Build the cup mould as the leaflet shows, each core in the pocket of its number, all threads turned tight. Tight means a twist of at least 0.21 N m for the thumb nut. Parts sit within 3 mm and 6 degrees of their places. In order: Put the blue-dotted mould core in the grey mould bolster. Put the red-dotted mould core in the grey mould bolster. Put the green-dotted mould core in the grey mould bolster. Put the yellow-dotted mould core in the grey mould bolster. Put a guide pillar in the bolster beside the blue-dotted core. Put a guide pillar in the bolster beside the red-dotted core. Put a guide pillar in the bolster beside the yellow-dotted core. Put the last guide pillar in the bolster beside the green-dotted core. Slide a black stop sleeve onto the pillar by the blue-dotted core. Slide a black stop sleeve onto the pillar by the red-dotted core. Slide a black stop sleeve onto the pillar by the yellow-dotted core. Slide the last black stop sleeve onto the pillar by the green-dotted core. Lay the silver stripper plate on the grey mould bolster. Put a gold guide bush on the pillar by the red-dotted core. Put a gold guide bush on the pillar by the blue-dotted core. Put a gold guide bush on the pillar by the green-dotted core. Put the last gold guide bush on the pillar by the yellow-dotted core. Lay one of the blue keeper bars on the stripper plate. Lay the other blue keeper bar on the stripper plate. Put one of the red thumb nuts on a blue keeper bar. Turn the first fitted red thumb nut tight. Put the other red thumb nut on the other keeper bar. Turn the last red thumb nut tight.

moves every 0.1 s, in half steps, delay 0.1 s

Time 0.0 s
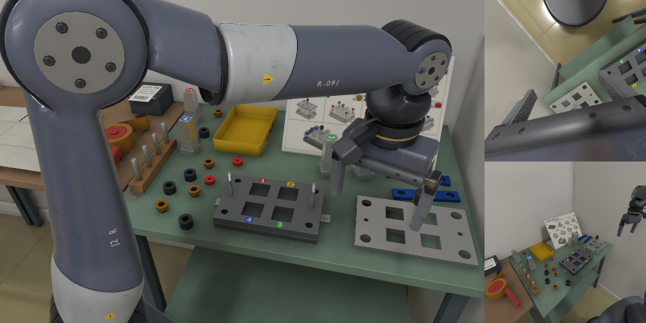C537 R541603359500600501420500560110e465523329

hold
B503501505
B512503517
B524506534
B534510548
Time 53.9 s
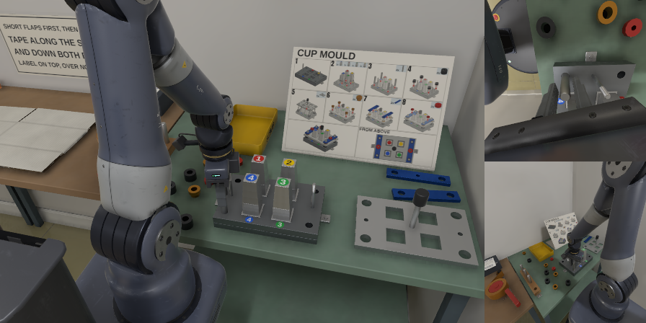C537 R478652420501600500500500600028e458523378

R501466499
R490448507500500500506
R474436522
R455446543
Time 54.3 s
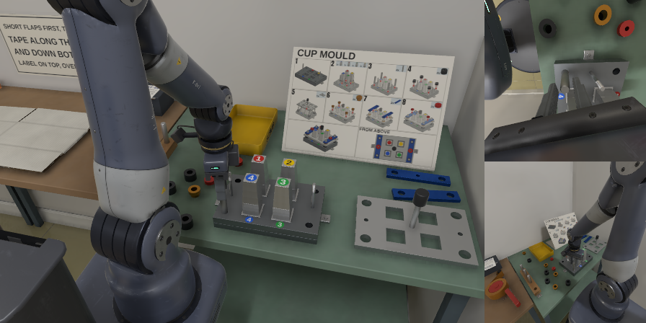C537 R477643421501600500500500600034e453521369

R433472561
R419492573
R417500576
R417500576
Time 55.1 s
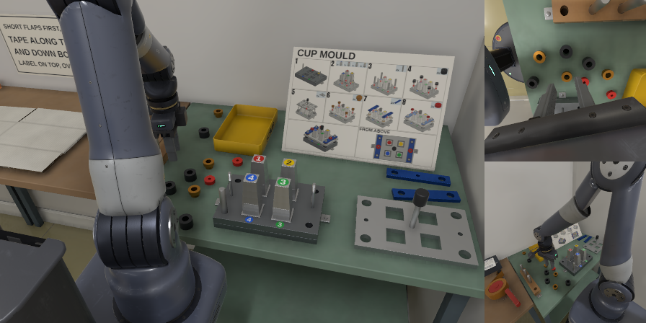C537 R444637451501600500500500600034e448525388

R417500576
R426502568
R440510553
R462514533
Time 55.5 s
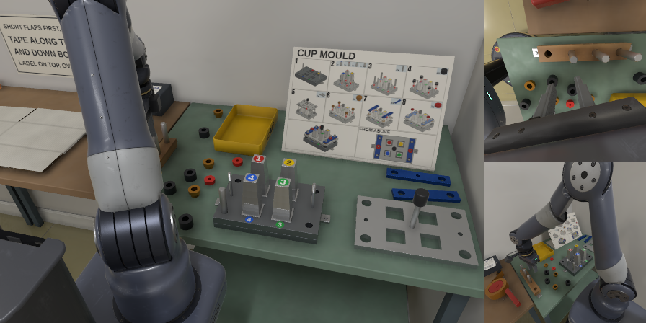C537 R426638466501600499500501600034e441530401

R482516516
R497512503
hold
hold
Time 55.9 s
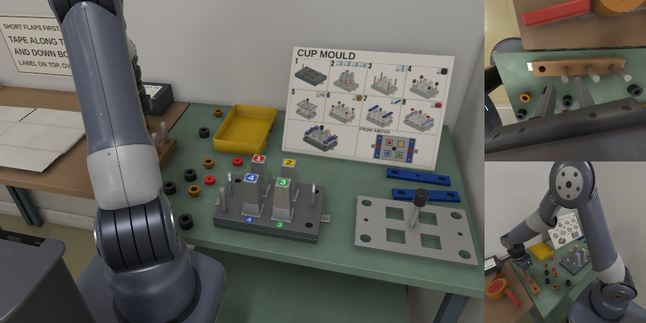C537 R422641469501600500500500600034e440532404

hold
hold
hold
R503498497
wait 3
R501518499501502501500
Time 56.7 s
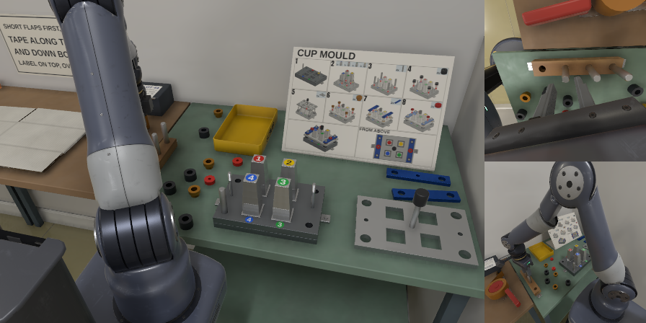C537 R423641469500600500500500600034e440532403

R501538499
R501550499
R501550499
R501540499
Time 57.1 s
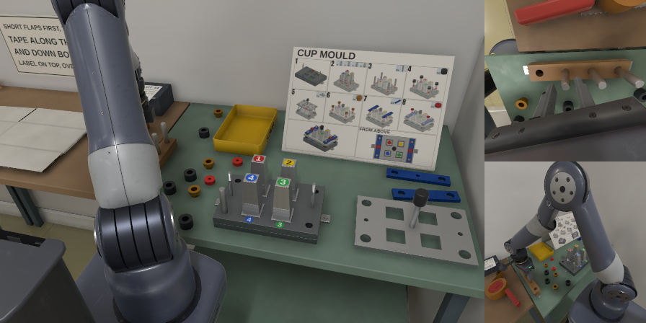C537 R423649469500600500501500600034e439534407

R501522499
R501508499
hold
hold
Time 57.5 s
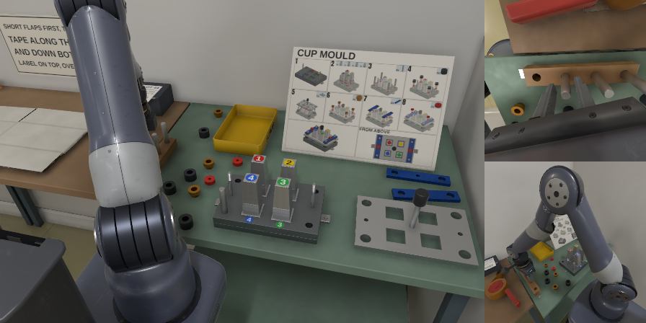C537 R423654469500600500501500600034e438536410

R501498499500500500466
hold
hold
hold
hold
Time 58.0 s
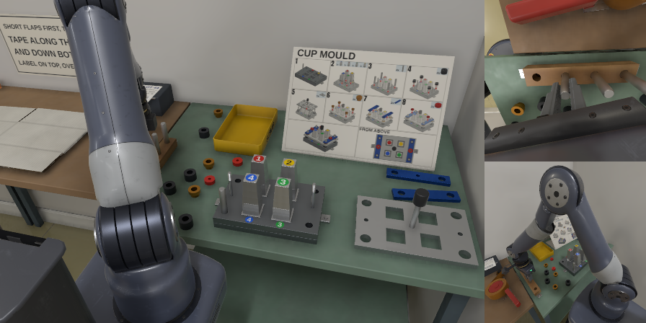C537 R423654469500600500501500600015e438536410

hold
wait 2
R501480499
R503460497
R510444495
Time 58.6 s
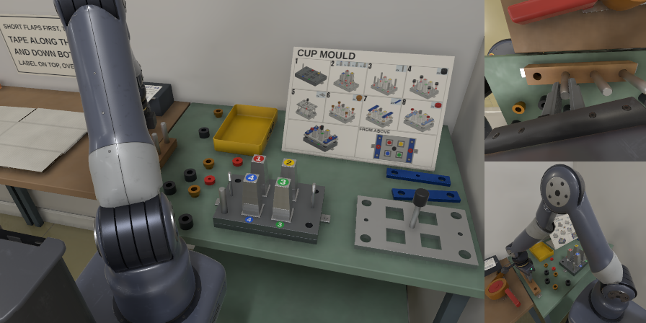C537 R423651469500600500501500600015e438536409

R524440492
R556456481
R586480468
R602492463
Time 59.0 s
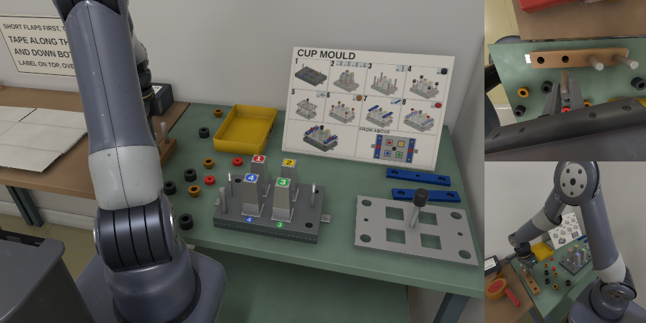C537 R434641465500600500501500600015e445530400

R602494463
R602494463
R602494463
R602494463
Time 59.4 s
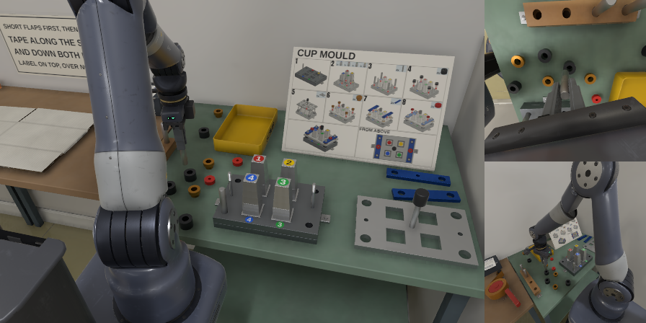C537 R456640458500600501501499600015e452527393

R602496463
R600496465
R598498465
R581504471
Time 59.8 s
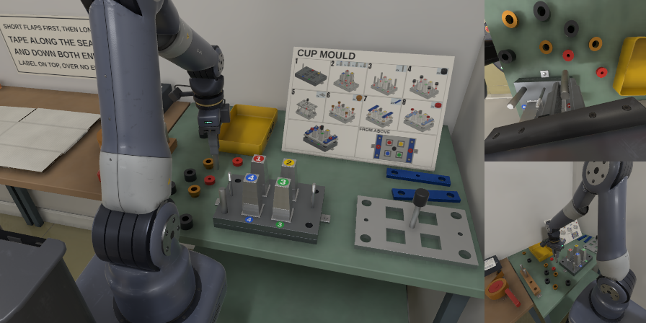C537 R478640451500600501501499600015e459526389

R560510479
R532514489
R511514494
R501508499
